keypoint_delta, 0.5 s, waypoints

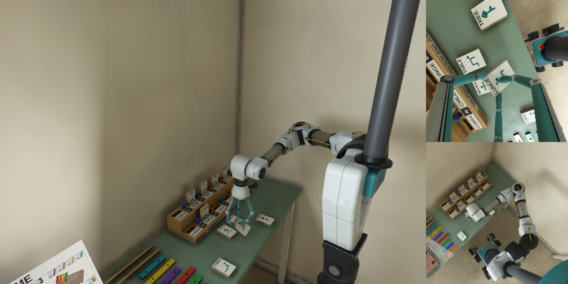R 121 769 1006, 0 100 3, -3 4 -100, 42, tips 0 -34 199, 11 7 195, -28 22 199. Base. Camera 847, 0 35 94, 100 0 0

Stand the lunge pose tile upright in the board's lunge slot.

R506497542417463542414485576t500515497i499500500m513478495 B500500500
